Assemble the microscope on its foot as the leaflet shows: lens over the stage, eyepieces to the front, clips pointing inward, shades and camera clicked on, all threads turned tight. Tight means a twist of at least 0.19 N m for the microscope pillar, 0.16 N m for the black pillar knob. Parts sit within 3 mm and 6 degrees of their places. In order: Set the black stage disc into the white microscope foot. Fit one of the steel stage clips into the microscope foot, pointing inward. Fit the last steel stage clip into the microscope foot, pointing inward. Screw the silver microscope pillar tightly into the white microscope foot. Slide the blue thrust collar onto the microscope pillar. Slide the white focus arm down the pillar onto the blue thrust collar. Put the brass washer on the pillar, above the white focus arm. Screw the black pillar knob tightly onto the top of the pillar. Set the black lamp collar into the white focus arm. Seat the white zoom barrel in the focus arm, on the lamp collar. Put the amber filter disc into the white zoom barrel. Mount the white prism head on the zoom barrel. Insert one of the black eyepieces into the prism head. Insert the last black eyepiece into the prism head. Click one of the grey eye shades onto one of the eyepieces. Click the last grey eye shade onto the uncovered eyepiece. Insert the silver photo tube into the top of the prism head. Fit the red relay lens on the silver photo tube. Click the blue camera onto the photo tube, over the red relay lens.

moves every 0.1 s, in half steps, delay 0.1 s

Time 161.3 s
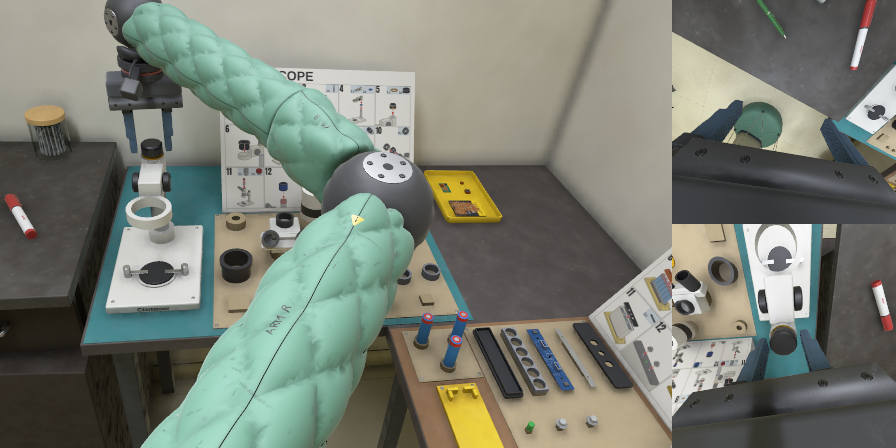C536 R435619459500600500405500469037e521577366 L357609402500600500590500543110e249589347

hold
R501498498500508500500
R501498498500544500500e485500506
R503498497500584500492
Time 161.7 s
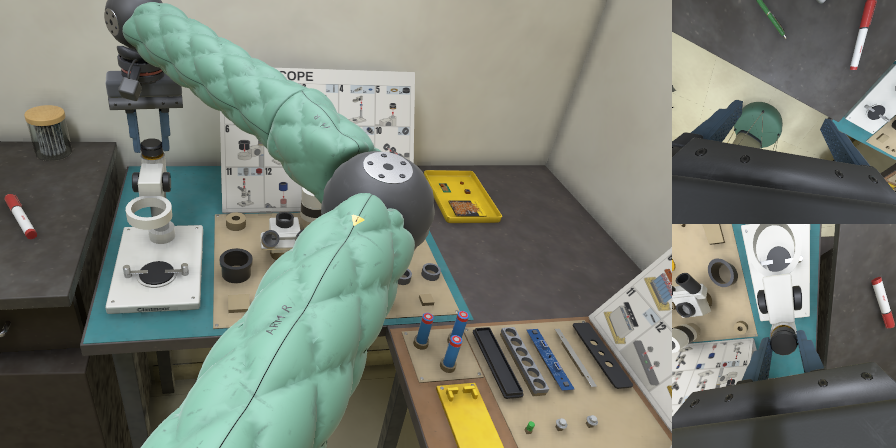C536 R435619459500600500402500482035e521577366 L357609402500600500590500543110e249589347

R503498497500602500500
R503498497500604500500e487502505
R503498495502604500500
R503498495500606500500
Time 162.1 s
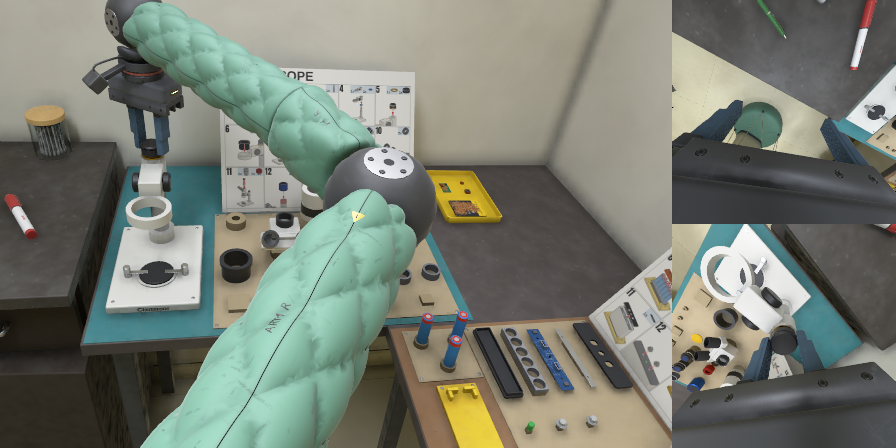C536 R435619459500600501419499558035e521575366 L357609402500600500590500543110e249589347

R503498495500604500500e483502508
R503498495500604500500
R503498495500604500500e487504505
R502498493500604500500e487502505
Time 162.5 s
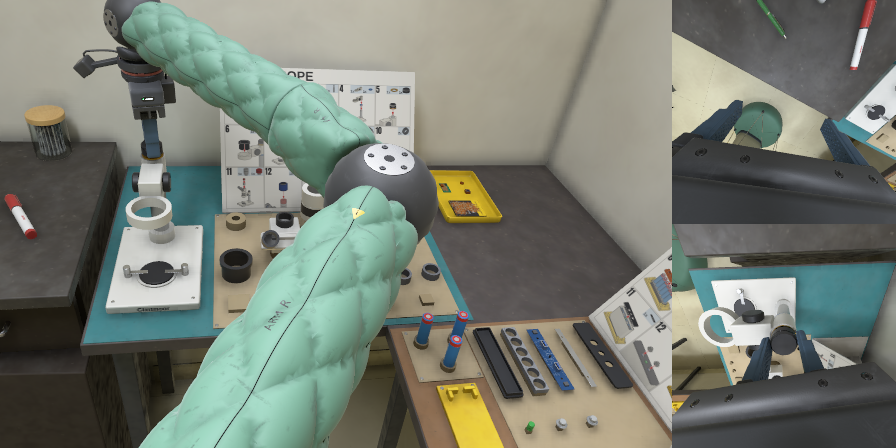C536 R435619459500600501474499597035e521575366 L357609402500600500590500543110e249589347

R502498493500606500500
R501498494500604500500e485502506
R501498494500606500500
R501498494500606500500e485500506
